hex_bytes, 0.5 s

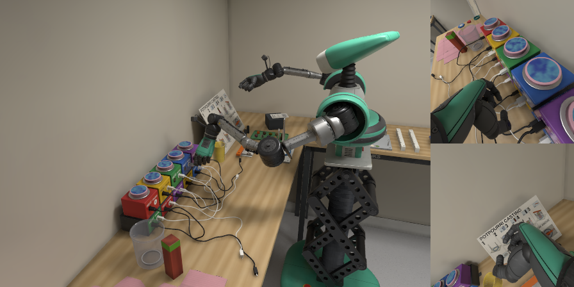R 128 534 1803, -72 47 -51, -49 17 86, 16, tips 17 25 107, 17 69 108, 7 44 74, -10 40 66, -21 39 60. L -101 759 1386, -14 93 33, 41 -25 88, 11, tips 17 -28 107, 17 -66 108, 7 -43 74, -10 -40 66, -22 -40 58. Base. Camera 895, -2 43 90, 100 4 0

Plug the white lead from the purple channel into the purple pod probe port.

800800800800800800D528008008008008008008008008008008008008008008005BA9647B670D810C2FD987FD81E7FF8047E4801800800800800800800808803814800800800
